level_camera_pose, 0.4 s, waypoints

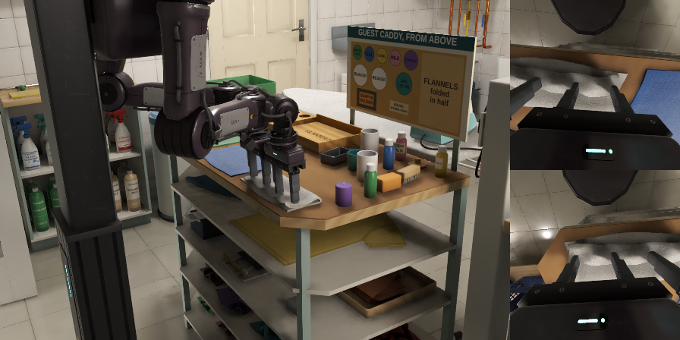R 57 503 1218, 5 100 2, -49 0 87, 60. L -8 504 1343, 4 100 2, -48 0 87, 60. Base. Camera 528, -1 34 94, 100 4 0
R514626554505600502451500587060 L498626586504600502452500587060 B500500500

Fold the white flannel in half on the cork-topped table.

R514625554504600502451500587060 L498625586504600502452500587060 B500499500
